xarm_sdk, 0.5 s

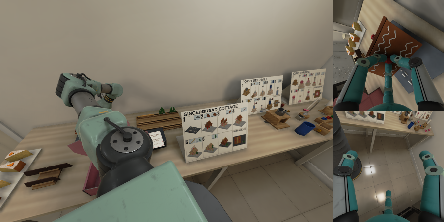R 234 -398 1253, 59 48 -65, 63 -78 0, 142, tips 0 -82 147, 71 41 147, -71 41 147. L -99 792 935, -70 10 -71, 48 80 -36, 11, tips 0 14 146, 12 -7 146, -12 -7 146. Base. Head 62 40. Camera 60 76 1448, 36 68 -64, 88 -47 0
right.set_servo_cartesian([233.9, -397.9, 1253.2, 179.9, -49.3, 39.2])
right.set_gripper_position(850)
right.move_thumb(0.0, -81.8, 146.7)
right.move_index(70.7, 40.8, 146.7)
right.move_middle(-70.7, 40.8, 146.7)
left.set_servo_cartesian([-99.3, 791.6, 935.4, -153.3, -37.6, 132.3])
left.set_gripper_position(68)
left.move_thumb(0.0, 13.8, 145.8)
left.move_index(11.6, -6.9, 145.6)
left.move_middle(-11.7, -7.2, 145.9)
base.move(0.0, 0.0, 0.0)
head.move(62.1, 40.1)

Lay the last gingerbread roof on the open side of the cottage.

right.set_servo_cartesian([233.6, -397.8, 1253.3, 180.0, -49.3, 39.2])
left.set_servo_cartesian([-110.2, 793.1, 926.2, -153.3, -37.6, 132.3])
left.set_gripper_position(59)
left.move_thumb(0.0, -6.8, 133.2)
left.move_index(-13.2, 8.0, 126.8)
left.move_middle(13.6, 9.8, 126.9)
